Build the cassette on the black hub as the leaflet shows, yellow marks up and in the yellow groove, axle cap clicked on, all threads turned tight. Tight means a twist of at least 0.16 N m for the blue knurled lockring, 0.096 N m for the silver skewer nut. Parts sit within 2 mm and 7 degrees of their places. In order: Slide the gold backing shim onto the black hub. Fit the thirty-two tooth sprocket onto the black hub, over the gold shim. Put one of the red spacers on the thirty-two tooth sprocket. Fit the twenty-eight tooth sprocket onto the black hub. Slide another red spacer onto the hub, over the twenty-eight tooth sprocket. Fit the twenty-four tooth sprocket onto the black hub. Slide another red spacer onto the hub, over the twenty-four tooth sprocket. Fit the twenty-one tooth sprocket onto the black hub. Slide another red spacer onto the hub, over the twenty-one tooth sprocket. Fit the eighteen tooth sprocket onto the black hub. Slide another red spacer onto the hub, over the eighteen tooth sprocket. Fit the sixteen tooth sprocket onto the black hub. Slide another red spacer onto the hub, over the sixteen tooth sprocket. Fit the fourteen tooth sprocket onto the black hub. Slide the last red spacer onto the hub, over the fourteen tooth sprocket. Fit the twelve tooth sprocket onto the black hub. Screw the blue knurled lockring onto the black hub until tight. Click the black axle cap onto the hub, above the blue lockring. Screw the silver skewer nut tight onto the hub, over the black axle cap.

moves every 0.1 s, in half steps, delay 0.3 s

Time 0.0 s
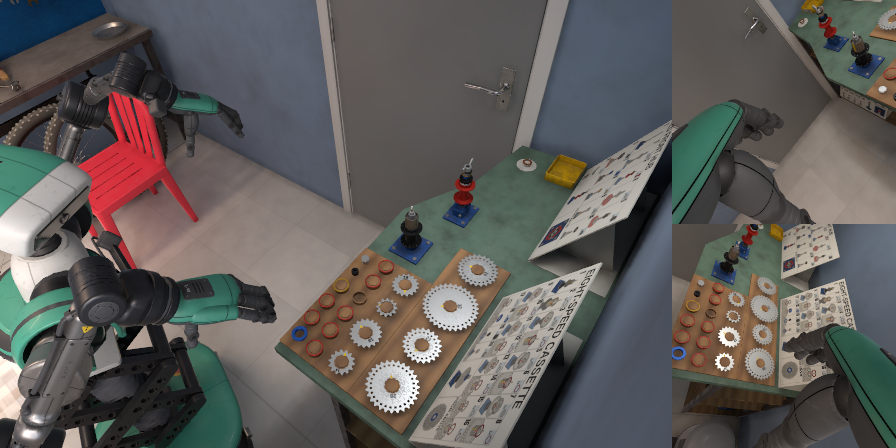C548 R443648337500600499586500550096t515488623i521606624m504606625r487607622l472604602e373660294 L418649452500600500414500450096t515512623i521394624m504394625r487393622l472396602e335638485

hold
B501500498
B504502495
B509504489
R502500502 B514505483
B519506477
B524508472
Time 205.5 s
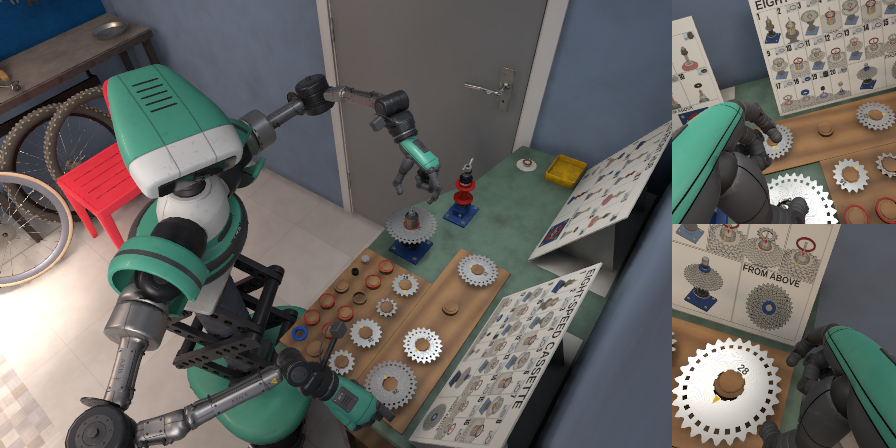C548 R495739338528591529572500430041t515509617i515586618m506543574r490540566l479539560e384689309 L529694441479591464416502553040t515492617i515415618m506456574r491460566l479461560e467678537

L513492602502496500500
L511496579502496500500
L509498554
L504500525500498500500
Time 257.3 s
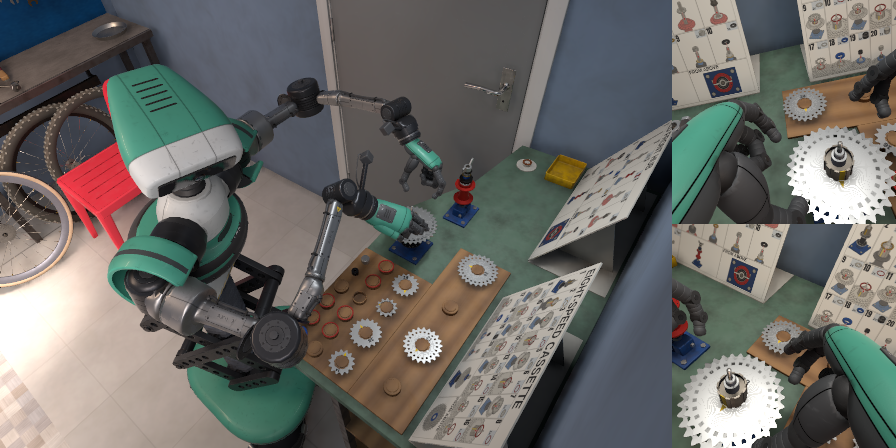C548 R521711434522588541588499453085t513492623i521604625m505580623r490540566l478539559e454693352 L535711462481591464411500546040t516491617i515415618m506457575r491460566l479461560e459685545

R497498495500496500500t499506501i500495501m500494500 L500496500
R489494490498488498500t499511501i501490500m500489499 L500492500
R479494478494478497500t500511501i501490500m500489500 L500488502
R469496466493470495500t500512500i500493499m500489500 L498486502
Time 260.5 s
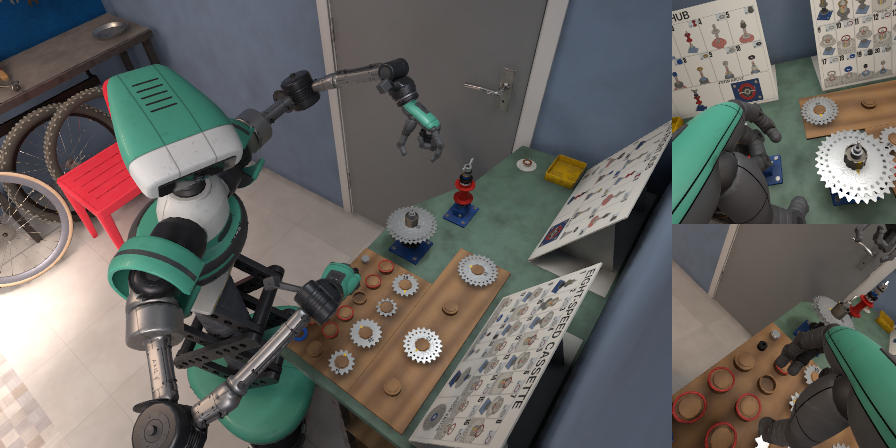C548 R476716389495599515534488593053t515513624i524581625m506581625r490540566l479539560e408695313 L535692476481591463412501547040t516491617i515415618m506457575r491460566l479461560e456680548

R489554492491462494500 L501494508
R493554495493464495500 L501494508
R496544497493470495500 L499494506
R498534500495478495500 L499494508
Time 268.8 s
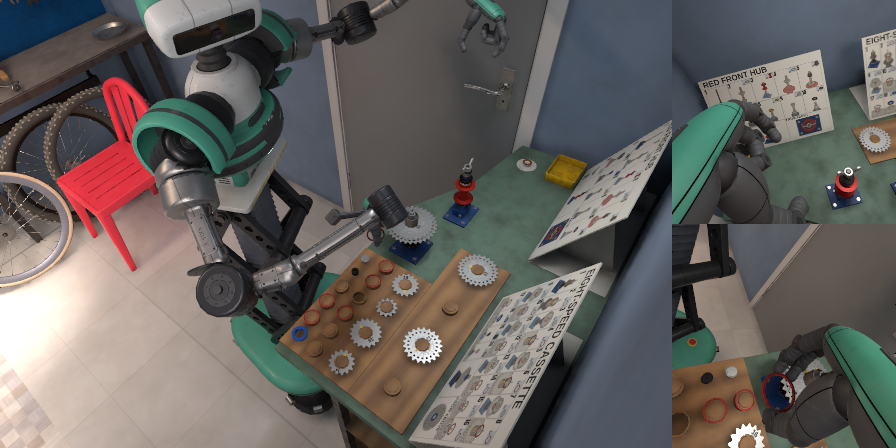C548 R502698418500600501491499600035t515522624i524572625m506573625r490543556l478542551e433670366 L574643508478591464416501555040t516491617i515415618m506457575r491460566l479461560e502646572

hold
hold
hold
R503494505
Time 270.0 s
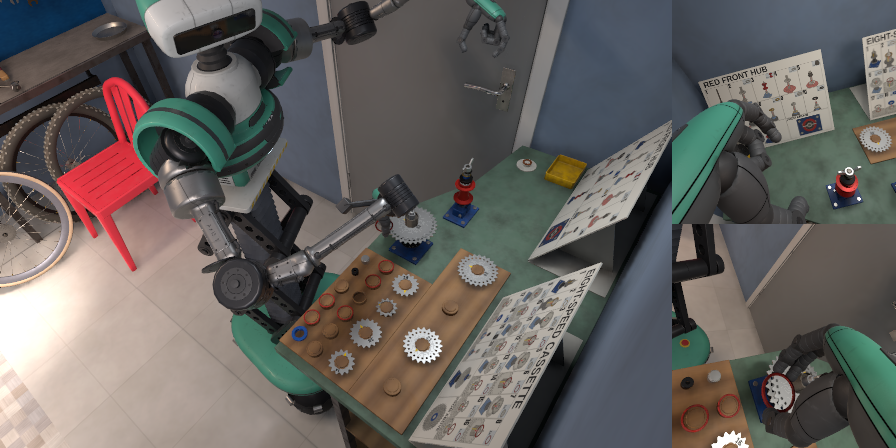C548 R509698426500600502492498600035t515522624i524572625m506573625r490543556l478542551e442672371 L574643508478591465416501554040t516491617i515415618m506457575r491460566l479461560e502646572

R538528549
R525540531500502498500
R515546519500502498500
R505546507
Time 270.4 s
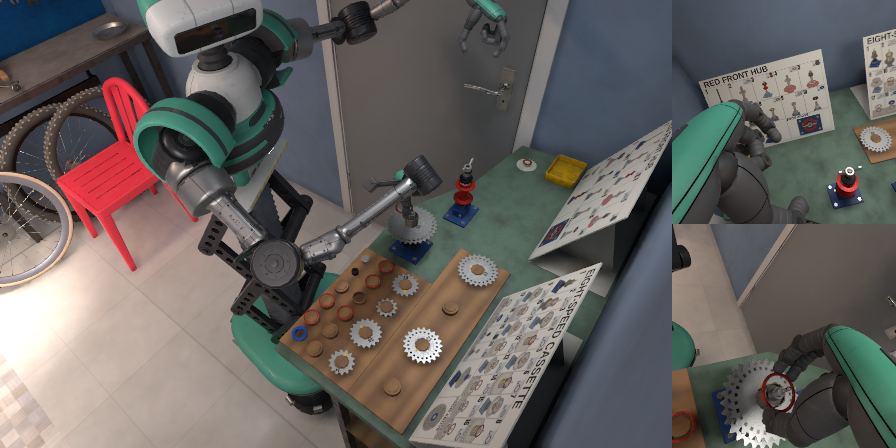C548 R522702441498600502494498600035t515522624i524572625m506573625r490543556l478542551e455673383 L574643509478591464416501554040t516491617i515415618m506457575r491460566l479461560e502646572

R502538502
R500522500t502511498i499495499
hold
hold
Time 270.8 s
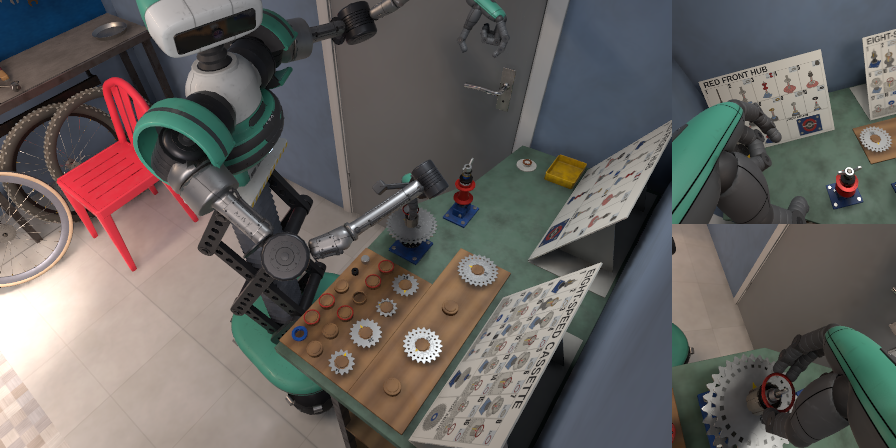C548 R526711446498600502495498600035t515522624i524572625m506573625r490543556l478542551e457676388 L574643508478591464416501554040t516491617i515415618m506457575r491460566l479461560e502646572

hold
R500502500
R502506500500502498500
R502506500
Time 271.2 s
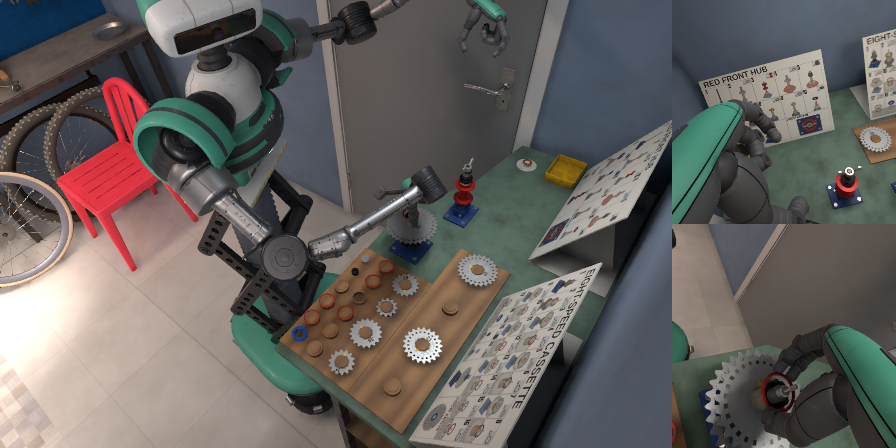C548 R526713446499600502495498600035t516522624i524572625m506573625r490543556l478542551e457677389 L574643508478591464416501554040t516491617i515415618m506457575r491460566l479461560e502646572

R500506500498500498500
R500504500t500511498
R500504500
R500502500
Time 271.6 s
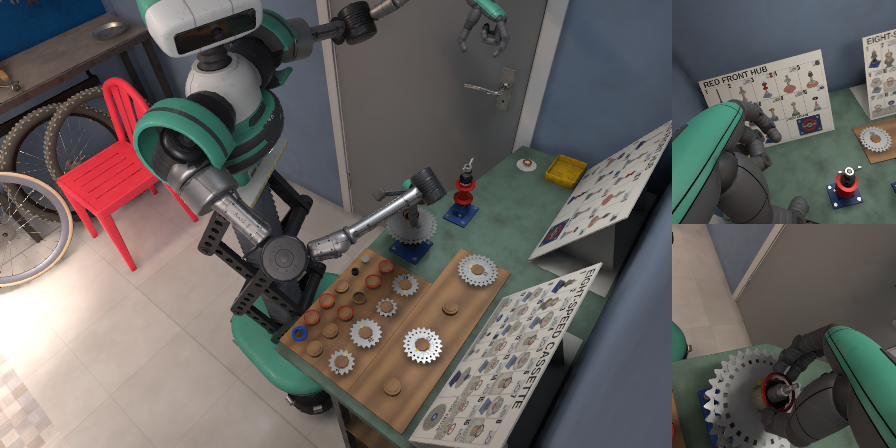C548 R526714446500600502496498600035t516522624i524572625m506573625r490543556l478542551e456677389 L574643508478591464416501554040t516491617i515415618m506457575r491460566l479461560e502646572

R500504502
R502502502
R502502502
R500504500
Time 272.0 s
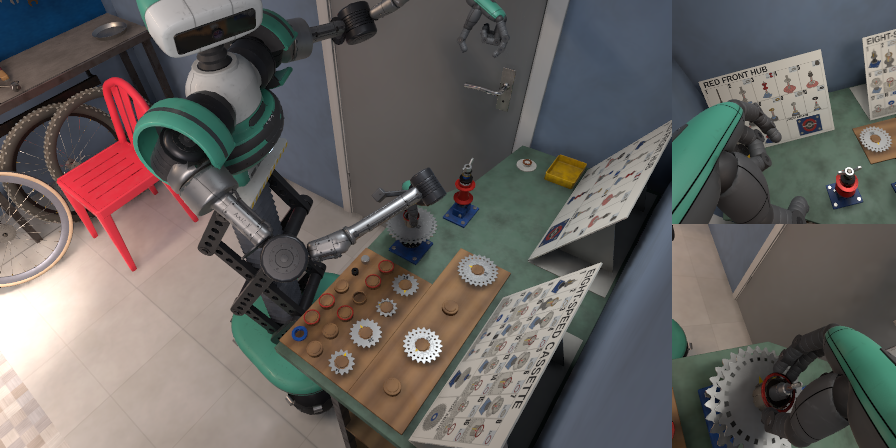C548 R527715446500600501495499600035t516522624i524572625m506573625r490543556l478542551e456677389 L574643508478591464416501554040t516491617i515415618m506457575r491460566l479461560e502646572

R500506500
hold
hold
hold
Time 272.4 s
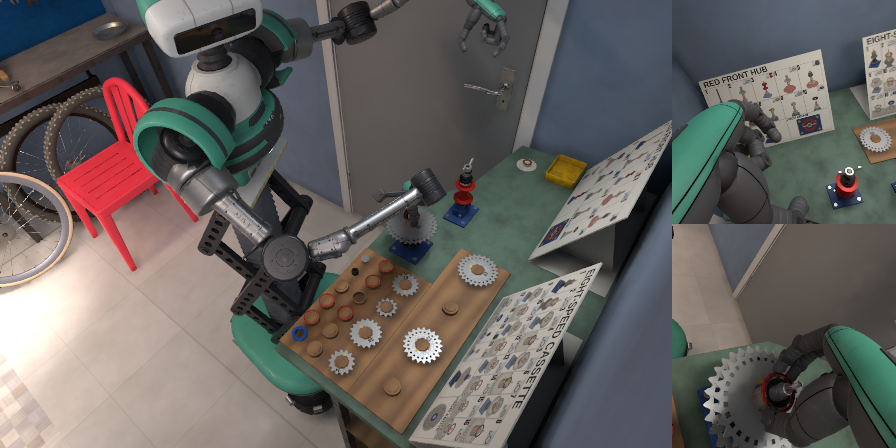C548 R527716447500600501495499600035t516522624i524572625m506573625r490543556l478542551e456678389 L574643508478591464416501554040t516491617i515415618m506457575r491460566l479461560e502646572

R498508500
R498518500t499511498
R500522500
R500518500
hold
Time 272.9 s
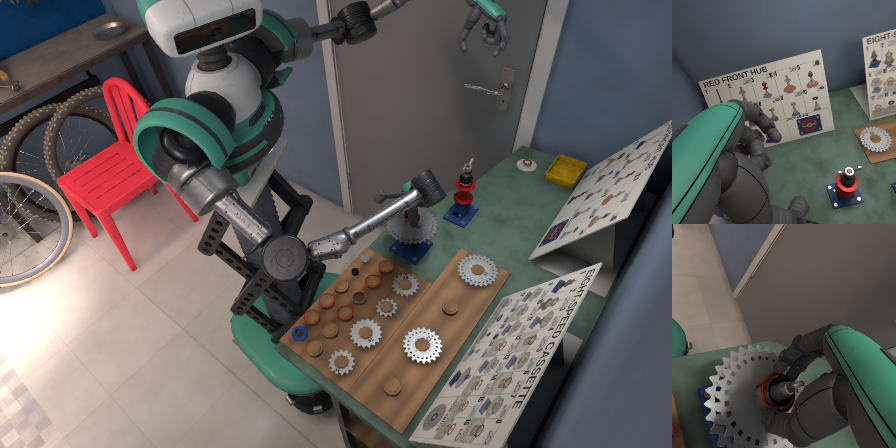C548 R527717446500600501495499600035t516522624i524572625m506573625r490543556l478542551e456678389 L574643508478591464416501554040t516491617i515415618m506457575r491460566l479461560e502646572

hold
hold
Rt501508499i499497500m500496499
Rt500503500i500499500m500499500
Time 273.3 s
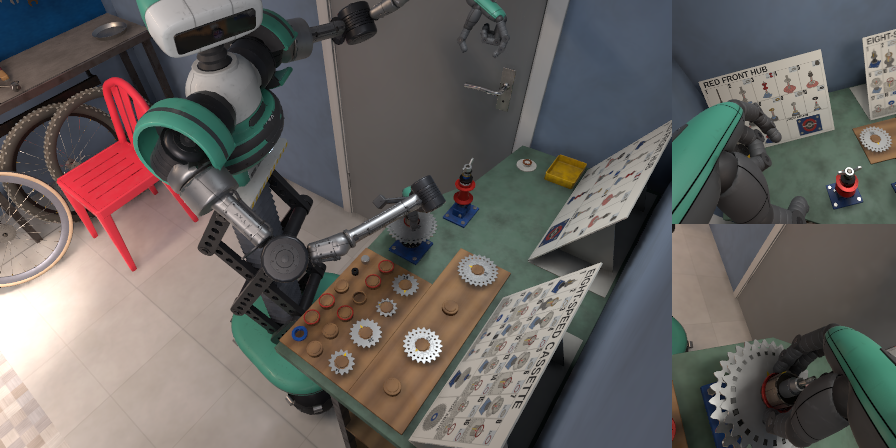C548 R527721446500600501495499600035t514522624i524572625m506573625r490543556l478542551e456679390 L574643508478591464416501554040t516491617i515415618m506457575r491460566l479461560e502646572

Rt500499500i500501500m500501500
Rt500499500i500501500m500501500
Rt500498500i500502500m500502500
Rt500498500i500503500m500502500
Rt500495500i500505500m500505500r500499501l500499501
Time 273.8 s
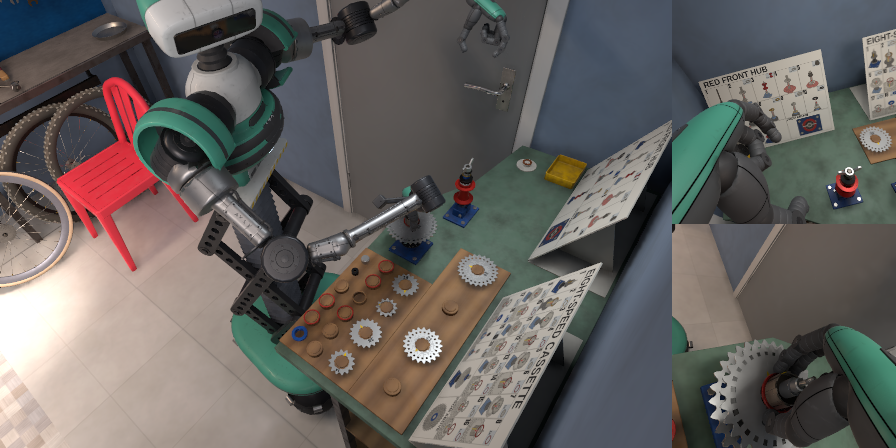C548 R527721446500600501495499600037t514521624i524573625m506574625r490543556l478542551e456679390 L574643508478591464416501554040t516491617i515415618m506457575r491460566l479461560e502646572

Rm500503500r500499502
Ri500503500m500502500r500498506l501498505
Rm500501500r500499504l501499504
hold
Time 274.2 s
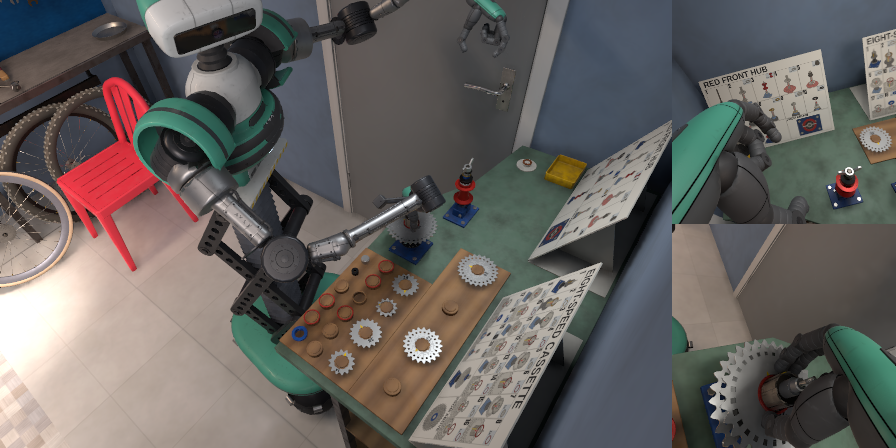C548 R527721446500600501495499600043t514518624i524576625m506577625r490543556l478542551e456679390 L574643508478591464416501554040t516491617i515415618m506457575r491460566l479461560e502646572

Rr500498503l501498503
Rr500498503
Rr500499503l500499502
Rr500500502l500500501
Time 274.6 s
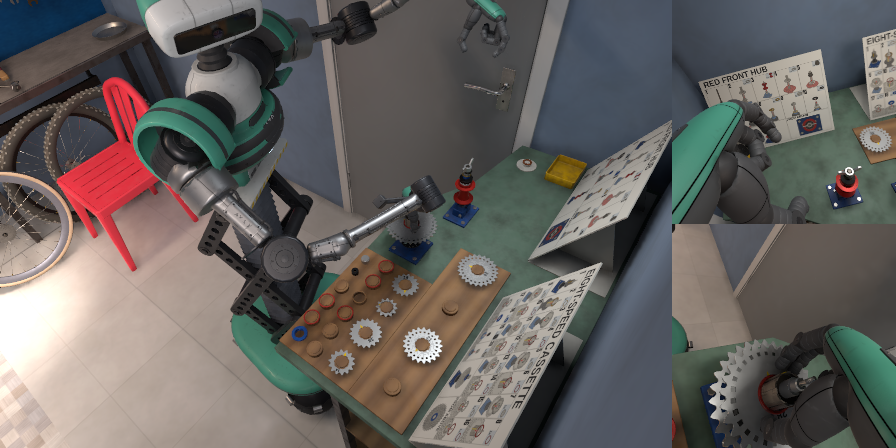C548 R527721446500600501495499600049t514515624i524579625m506579625r490541561l479540555e456679390 L574643508478591464416501554040t516491617i515415618m506457575r491460566l479461560e502646572

R500498500500502500500t501497500i500503500m500503500l500501501 L500502500
R500484500500508500500t501491500i500508500m500508500r500501501 L496508497
R500466500500516500500t500486500i500513500m500513500r500501501l500501501 L493518495
R500444498500526500500t500483500i500516500m500516500e492486474 L491522492500498500500
R500432498502532500500t500484499i500517499m500517500 L491524490
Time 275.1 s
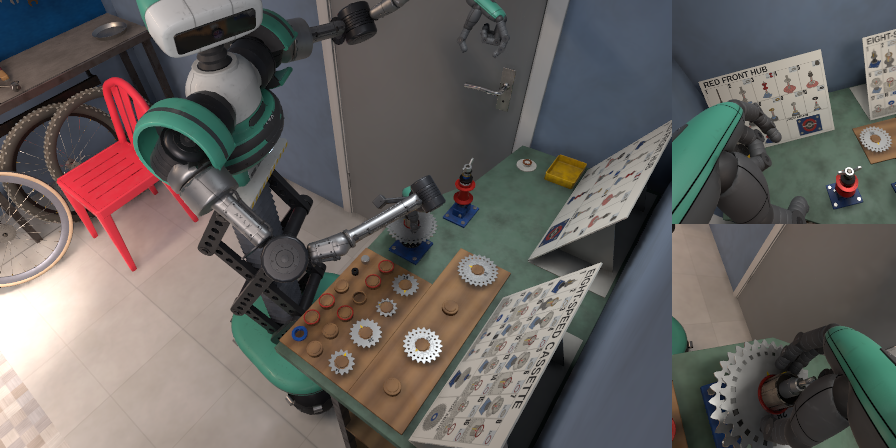C548 R527721446500600501496499600050t515514624i524579625m506580625r490539565l479538558e456679390 L574643508478591464416501554040t516491617i515415618m506457575r491460566l479461560e502646572

R509432493502536500500t500486498m500514500 L492530488500498500500
R520444487500538500500 L490538488500498500500
R534462477500538500500i500504499 L488542486500498500500
R545478471500536500500 L488544486500498500500
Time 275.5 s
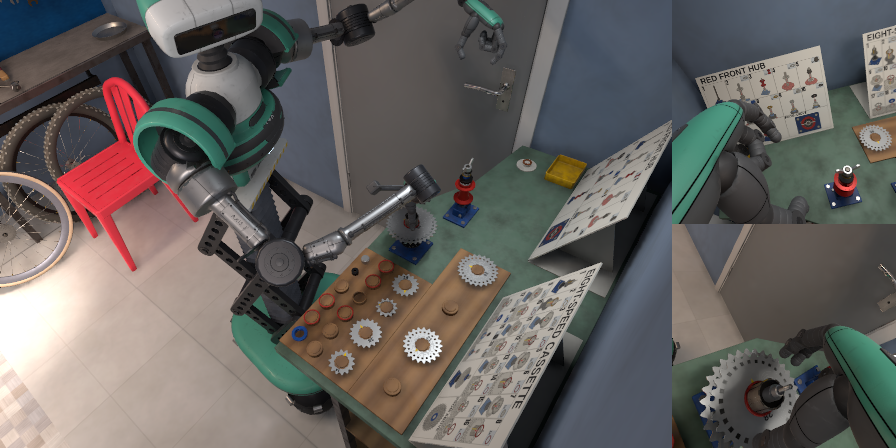C548 R527711446500600501512499599087t515496624i524598625m506598625r490540566l479539559e454677385 L573648507478591464416501554040t516491617i515415618m506457575r491460566l479461560e500648573

R555492463500536500500i500502500 L488544486
R562500460500538500500 L486546486500498500500
R564510458500538500500 L487546484500496500500
R562520460500538500500 L487544484
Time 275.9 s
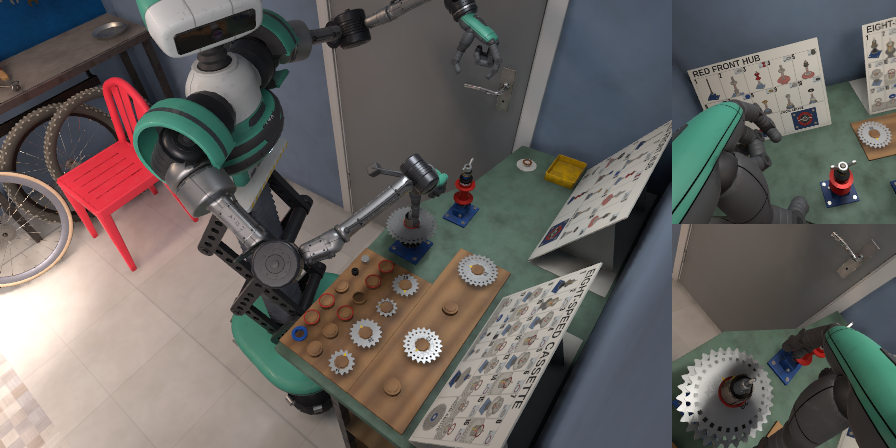C548 R533702442501600501538499592096t515488623i524606624m506606625r490540566l479539559e454674383 L570656504479591464415501553040t516491617i515415618m506457575r491460566l479461560e498652576

R555528463498538498500 L486544486
R550534466498536498500 L486546486500498500500
R548544468500536498500 L487546484500496500500
R548550469500538498500 L487544484
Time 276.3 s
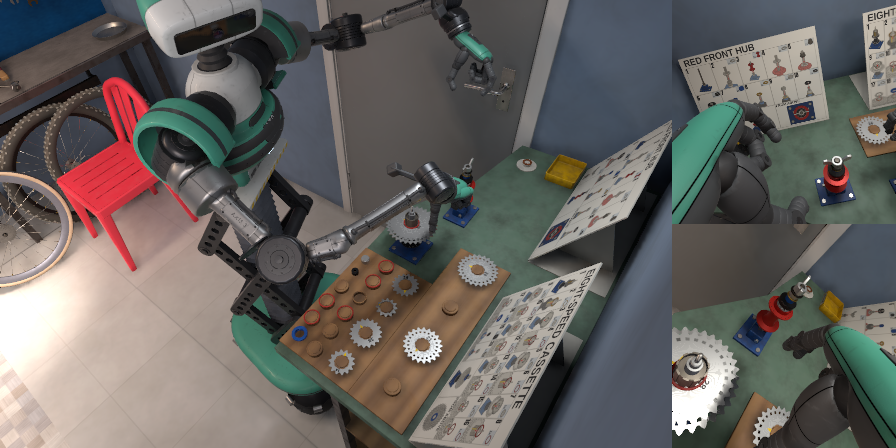C548 R546704433500600501561499579096t515488623i524606624m506606625r490540566l479539559e457673385 L568666501480591464414501551040t516491617i515415618m506457575r491460566l479461560e495656578

R543550473498538500500 L488542486500498502500
R537550476498538500500 L488540488498498500500
R532554481498536498500 L490540488498496500500e488506508
R525560484498534498500 L490538488e491504507
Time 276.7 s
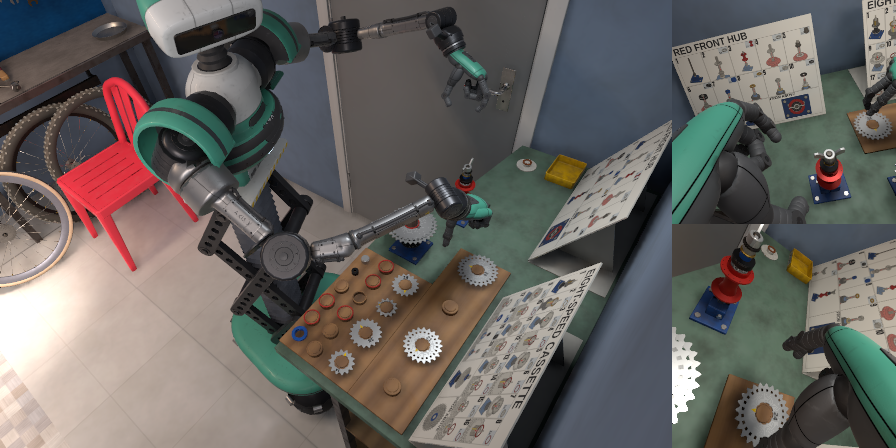C548 R556712426501600501580499560096t515487623i524606624m506606625r490540566l479539559e458674388 L565675498480591463413501549040t516491617i515415618m506457575r491460566l479461560e492659580

R520566487498534498500 L491530490
R514568490500532500500 L495524495
R507558497500526500500 L498518498
R502540500498518500500 L498514498
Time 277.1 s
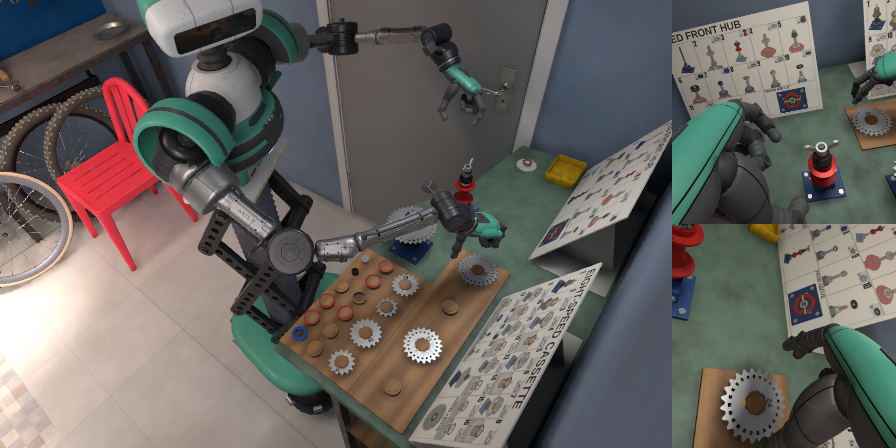C548 R563722422501600501592499540096t515487623i524606624m506606625r490540566l479539559e460676392 L563683495481591462412501548040t516491617i515415618m506457575r491460566l479461560e490660581

R500520502498508498500 L498508498
hold
L500500500500498500500
hold
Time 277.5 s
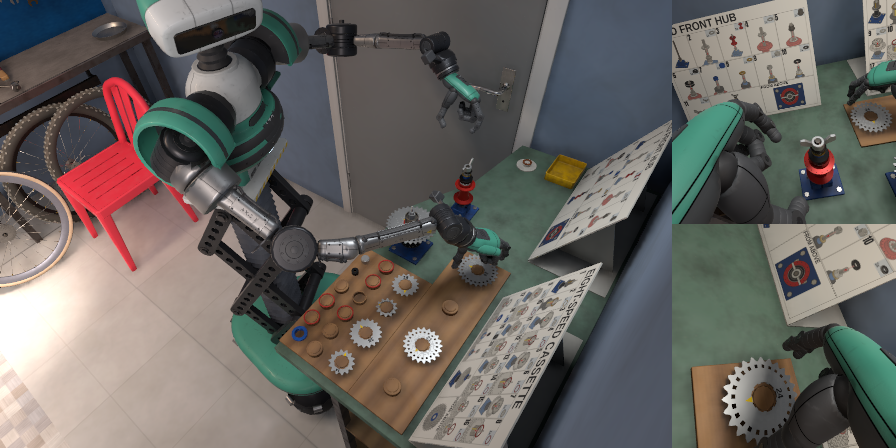C548 R565735420500600500598499519096t515487623i524606624m506606625r490540566l479539559e460679397 L562688494481591462412501547040t516491617i515415618m506457575r491460566l479461560e489662581

hold
hold
hold
hold
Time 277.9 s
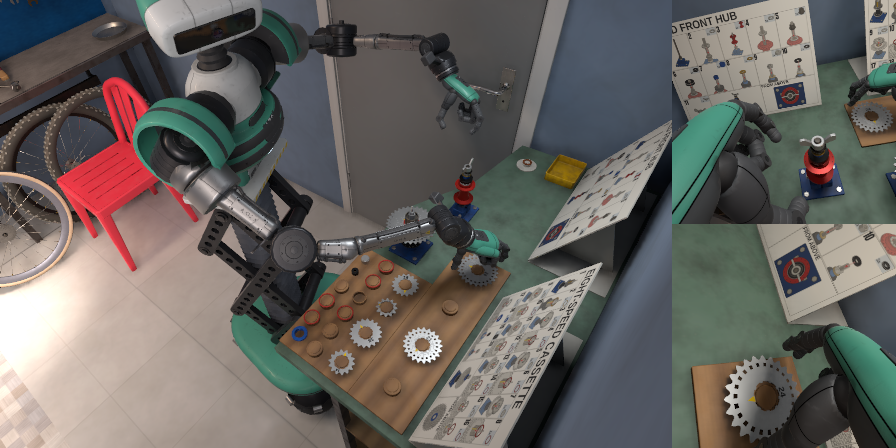C548 R565736421501600500598499518096t515487623i524606624m506606625r490540566l479539559e459680397 L562688494481591462412501547040t516491617i515415618m506457575r491460566l479461560e489662581

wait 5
R502514500500502500500
R504526503
R504532503500502502500
R504526503
R502520502
R500514500
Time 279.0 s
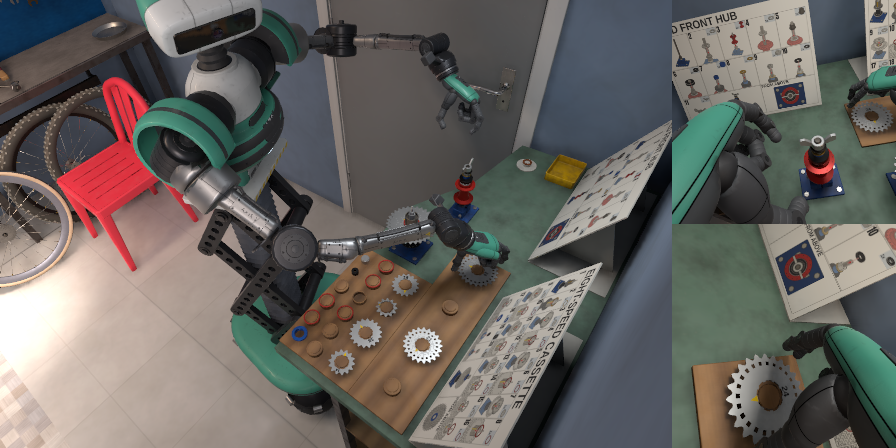C548 R566739421501600500599499517096t515487623i524606624m506606625r490540566l479539559e460680398 L562688494481591462412501547040t516491617i515415618m506457575r491460566l479461560e489662581

R500506500
R500502500
hold
hold
